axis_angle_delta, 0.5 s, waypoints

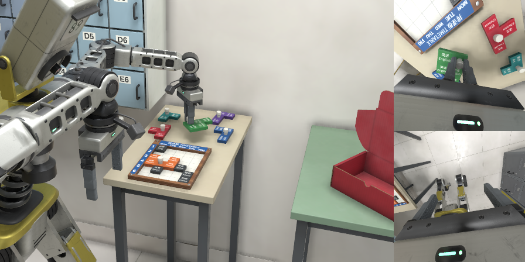R 303 -158 1110, 0 0 -100, 0 -100 0, 110. L 243 619 882, 0 0 -100, -68 73 0, 16. Base. Camera 747 -1018 1709, -25 86 -45, 96 29 2

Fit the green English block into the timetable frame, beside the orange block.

left position: 1.9 -3.8 0.0; rotation: 0.01 0.00 -1.00 34.6; gripper: 0.0
